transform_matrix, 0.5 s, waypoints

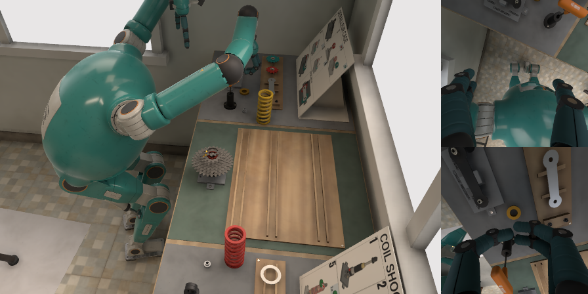R 539 46 98, 0 -1 -100, 82 -57 1, 0, tips 0 -10 130, 12 7 131, -12 7 131. L 313 119 251, 0 0 -100, 0 -100 0, 126, tips 0 75 145, 12 -74 147, -12 -74 147. Base. Camera 158 -1207 958, 16 70 -70, 98 -22 0
right matrix: 0.569 0.823 0.002 0.539 0.823 -0.569 -0.012 0.046 -0.009 0.008 -1.000 0.098; gripper: 0.000; thumb: 0.000 -0.010 0.130; index: 0.012 0.007 0.131; middle: -0.012 0.007 0.131
left matrix: 1.000 0.001 0.002 0.313 0.001 -1.000 -0.001 0.119 0.002 0.001 -1.000 0.251; gripper: 0.126; thumb: 0.000 0.075 0.145; index: 0.012 -0.074 0.147; middle: -0.012 -0.074 0.147
base: 0.000 0.000 0.000

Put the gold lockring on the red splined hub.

right matrix: 0.569 0.823 0.002 0.537 0.823 -0.569 -0.013 0.046 -0.009 0.008 -1.000 -0.002; gripper: 0.046; thumb: 0.000 -0.033 0.130; index: 0.012 0.031 0.131; middle: -0.012 0.031 0.131
